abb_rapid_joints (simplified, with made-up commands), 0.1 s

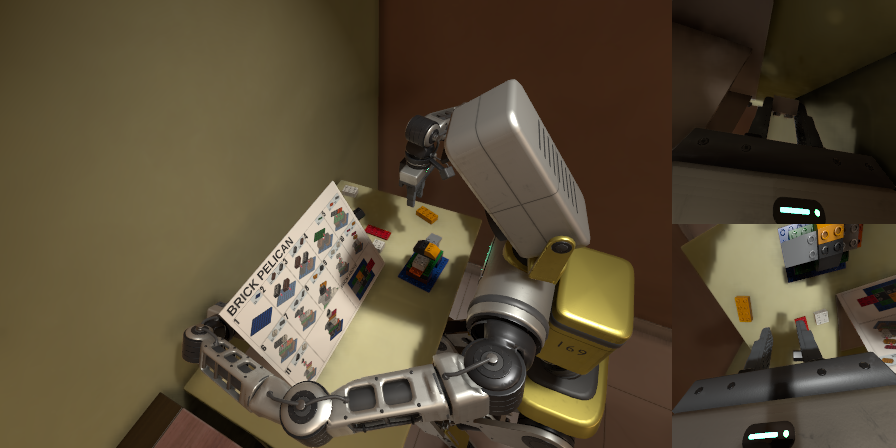R joints 99 56 -74 125 -72 106 -101, 330 -201 171, 0 0 -100, 11 99 0, 34. L joints 78 39 -83 45 -41 75 -89, 594 220 47, 10 -80 -59, 99 12 0, 31. Torso joints 246. Base. Camera 123 495 851, 38 -56 -73, -87 -49 -8
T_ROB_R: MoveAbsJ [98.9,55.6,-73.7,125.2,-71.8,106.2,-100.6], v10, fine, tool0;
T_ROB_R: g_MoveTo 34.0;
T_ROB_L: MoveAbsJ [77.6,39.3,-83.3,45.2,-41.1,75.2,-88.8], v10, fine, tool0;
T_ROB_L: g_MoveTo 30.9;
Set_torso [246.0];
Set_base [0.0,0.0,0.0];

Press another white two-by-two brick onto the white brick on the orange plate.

T_ROB_R: MoveAbsJ [98.8,55.7,-73.7,125.2,-71.9,106.1,-100.6], v10, fine, tool0;
T_ROB_L: MoveAbsJ [81.5,40.5,-86.0,47.2,-39.2,75.7,-86.5], v200, fine, tool0;
T_ROB_L: g_MoveTo 0.0;
Set_torso [246.9];
